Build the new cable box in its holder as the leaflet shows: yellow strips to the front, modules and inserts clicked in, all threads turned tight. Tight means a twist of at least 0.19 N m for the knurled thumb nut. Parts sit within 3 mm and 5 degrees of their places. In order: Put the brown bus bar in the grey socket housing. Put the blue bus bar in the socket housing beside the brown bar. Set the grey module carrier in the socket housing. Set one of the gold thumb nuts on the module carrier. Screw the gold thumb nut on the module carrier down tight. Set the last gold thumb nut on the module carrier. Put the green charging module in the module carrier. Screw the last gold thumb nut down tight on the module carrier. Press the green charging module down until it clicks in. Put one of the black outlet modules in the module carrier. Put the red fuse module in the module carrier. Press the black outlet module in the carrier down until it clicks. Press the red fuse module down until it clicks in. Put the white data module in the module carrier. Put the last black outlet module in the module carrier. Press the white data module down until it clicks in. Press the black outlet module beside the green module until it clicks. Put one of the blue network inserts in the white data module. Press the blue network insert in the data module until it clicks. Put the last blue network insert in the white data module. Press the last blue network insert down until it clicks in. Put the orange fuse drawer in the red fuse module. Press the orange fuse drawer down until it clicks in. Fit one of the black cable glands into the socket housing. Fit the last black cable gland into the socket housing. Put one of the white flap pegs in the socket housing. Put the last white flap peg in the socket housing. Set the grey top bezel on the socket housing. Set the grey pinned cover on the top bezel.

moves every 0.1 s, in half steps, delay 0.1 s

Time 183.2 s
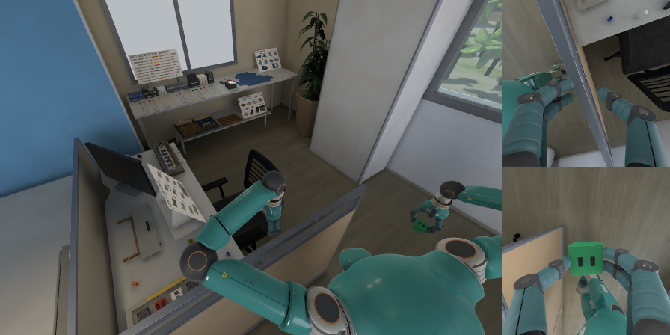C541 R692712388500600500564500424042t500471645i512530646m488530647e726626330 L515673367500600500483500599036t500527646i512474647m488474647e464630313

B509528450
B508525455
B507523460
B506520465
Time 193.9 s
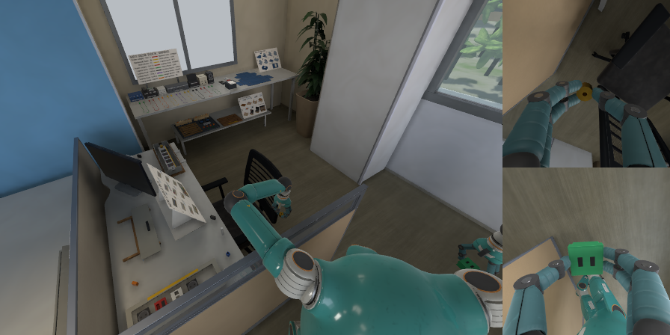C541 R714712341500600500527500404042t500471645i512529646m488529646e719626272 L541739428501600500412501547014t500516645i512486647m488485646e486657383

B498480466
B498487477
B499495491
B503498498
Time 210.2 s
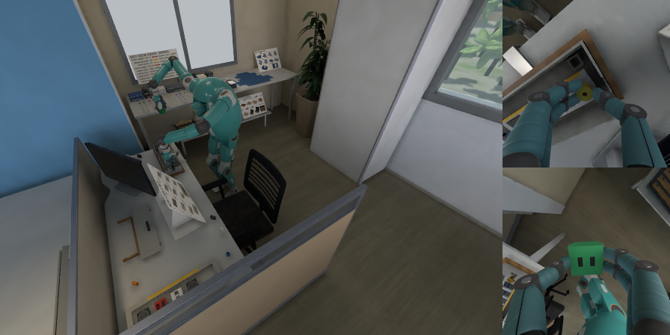C541 R289712702500600500532500595042t500471645i512529646m488529646e324626762 L347750547500600501494501400013t500516645i512486646m488485646e419669548

hold
L500502500
L500506500
hold
L500502500500504500500
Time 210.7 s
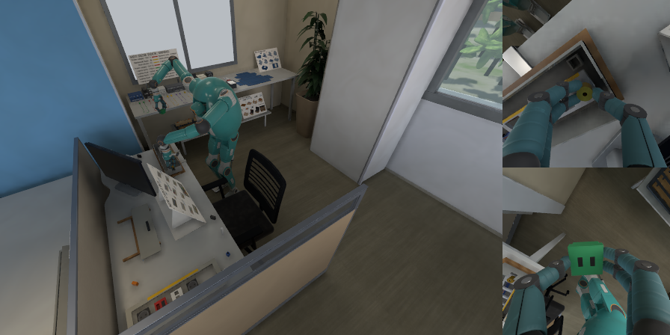C541 R289712702500600500532500595042t500471645i512529646m488529646e324626762 L347750547500600501494501400013t500516645i512486646m488485646e419669548

L500502500500528500500
L500502500500556500500
L498502499500578500500
L498502499498592499500
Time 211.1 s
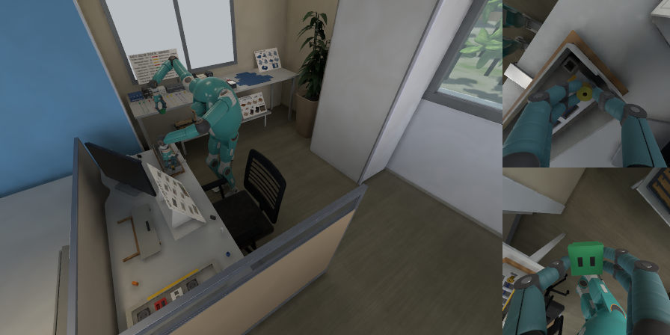C541 R289712702500600500532500595042t500471645i512529646m488529646e324626762 L347751547500600501465501406013t500516645i512486646m488485646e419669548

L498502499498598499500
L498502499500596500500
L498502499500586500500
L500502500498568499500
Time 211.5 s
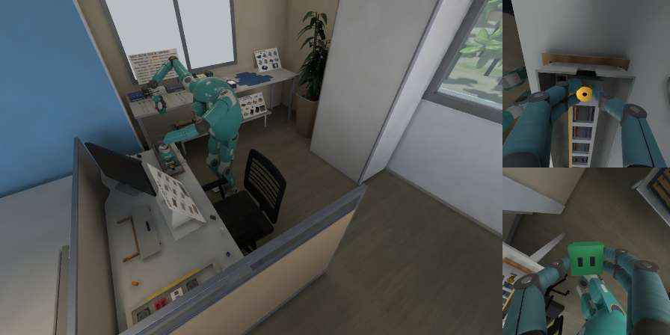C541 R289712702500600500532500595042t500471645i512529646m488529646e324626762 L347751547500600501412501452013t500516645i512486646m488485646e418669548

L500502500498538499500
L500502500500514500500
hold
hold
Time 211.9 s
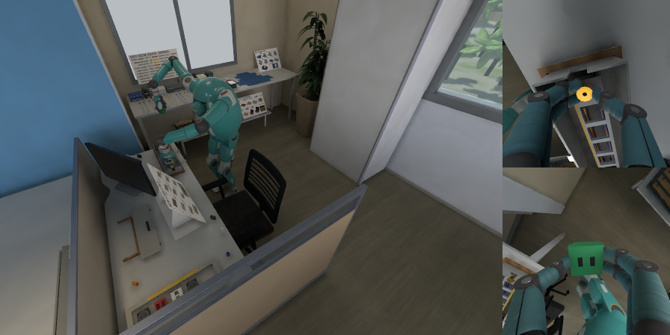C541 R289712702500600500532500595042t500471645i512529646m488529646e324626762 L347751547501600501403501476013t500516645i512486646m488485646e417669548

Lt500488495i500510497m500509497
Lt500496499i500503499m500503499
Lt500501500i500499500m500499500
Lt500502500i500498500m500498500
Lt500503500i500497500m500497500
Lt500504500i500496500m500496500
Lt500512500i500487500m500487500
Lt500513500i500487500m500487500
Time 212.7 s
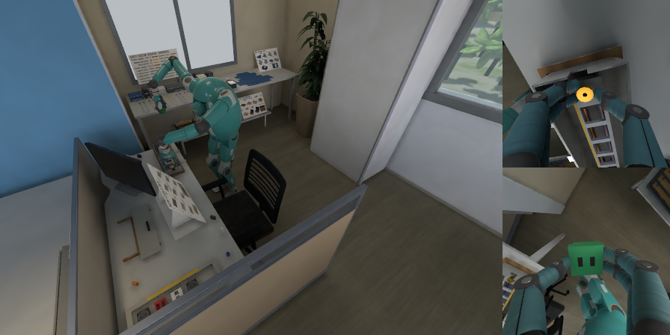C541 R289712702500600500532500595042t500471645i512529646m488529646e324626762 L347751547501600501403501475021t500520646i512482647m488481646e418669548

Lm500491500
Lt500504500i500494500
hold
Li500497500
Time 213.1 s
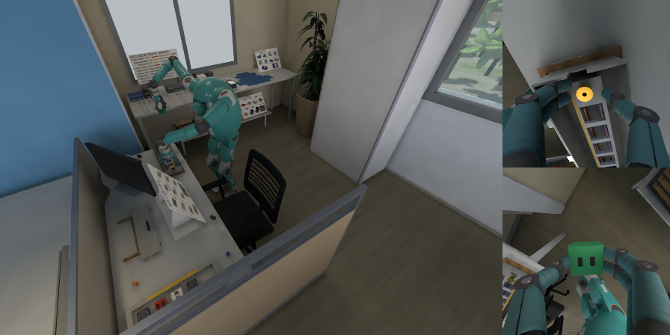C541 R289712702500600500532500595042t500471645i512529646m488529646e324626762 L347751547501600501403501475045t500532646i512470647m488469647e417669548

L501500498i500497500
hold
L501498498
L501490498500496500500
L501482498500486500500
L499484502500452500500
L498492503500418500500i500501500
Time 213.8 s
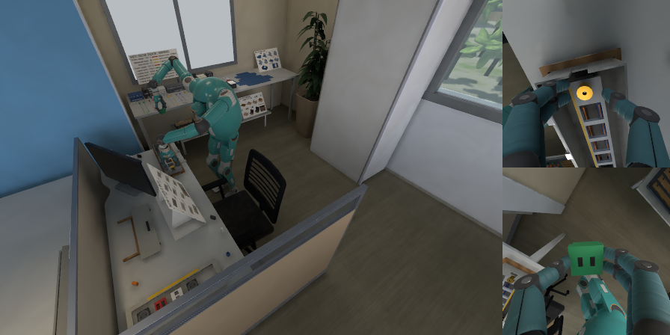C541 R289712702500600500532500595042t500471645i512529646m488529646e324626762 L347749547501600500404501470046t500532646i512468647m488469647e418668548

L497496505500404500500
L496498507500402500500e497494501
L498498508500402500500e497494501
L499498506499400502500e500498500
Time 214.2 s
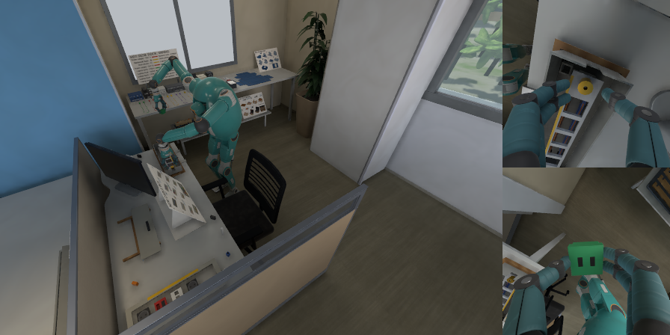C541 R289712702500600500532500595042t500471645i512529646m488529646e324626762 L346747548501600501444501417046t500532646i512468647m488469647e417667548

L497500505499400502500
L497504505502404501500
L497508505502406501500
L498510503500416500500
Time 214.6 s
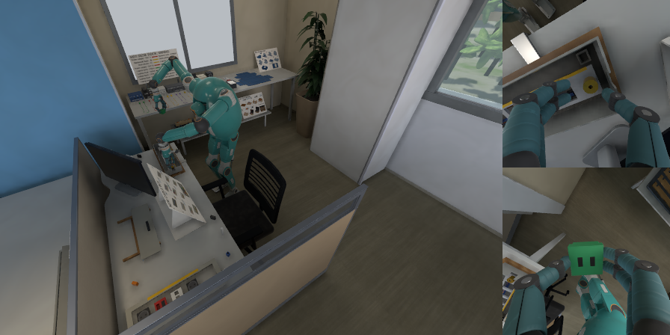C541 R289712702500600500532500595042t500471645i512529646m488529646e324626762 L346747549500600501516501401046t500532646i512469647m488469647e417667548

L499514502500450500500
L502516501500482500500
L503510499
hold
